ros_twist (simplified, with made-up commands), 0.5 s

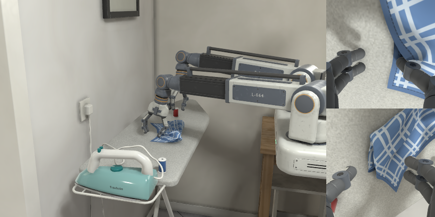R 607 -277 976, 6 27 -96, 44 86 26, 69, tips 0 -44 145, 12 42 147, -12 42 147. L 675 -92 904, 25 -1 -97, -97 7 -25, 45, tips 0 32 145, 12 -30 147, -12 -30 147. Camera 209 1355 1451, 27 -92 -28, -96 -28 0

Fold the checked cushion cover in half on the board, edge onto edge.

right_twist: {linear: {x: 0.038, y: 0.009, z: -0.012}, angular: {x: -0.08, y: 0.09, z: -0.64}}
right_gripper: {position: 0.063}
right_thumb: {thumb_x: 0.000, thumb_y: 0.006, thumb_z: 0.000}
right_index: {index_x: 0.000, index_y: -0.006, index_z: 0.000}
right_middle: {middle_x: 0.000, middle_y: -0.007, middle_z: 0.000}
left_twist: {linear: {x: 0.000, y: 0.000, z: 0.000}, angular: {x: 0.00, y: 0.00, z: 0.00}}
left_gripper: {position: 0.046}
left_thumb: {thumb_x: 0.000, thumb_y: -0.002, thumb_z: 0.000}
left_index: {index_x: 0.000, index_y: 0.000, index_z: 0.000}
left_middle: {middle_x: 0.000, middle_y: 0.000, middle_z: 0.000}
